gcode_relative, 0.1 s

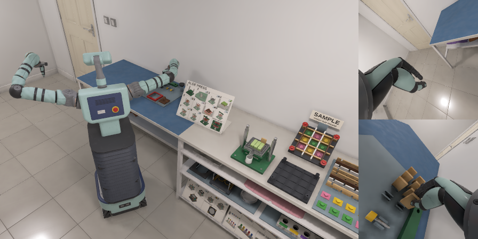R 512 -606 92, 0 0 -100, 87 50 0, 3, tips 13 32 104, 20 48 105, 6 48 105. L 454 398 314, 0 0 -100, -100 9 0, 1, tips 13 -29 104, 13 -49 105, 6 -37 62. Base. Camera -1535 53 1240, 74 -29 -61, -35 -94 3

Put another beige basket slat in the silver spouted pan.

T1 G91 G1 X0.0 Y0.0 Z0.0 A0.0 B0.0 C0.0 S0.0
T2 G91 G1 X0.0 Y0.0 Z0.0 A0.0 B0.0 C0.0 S1.0
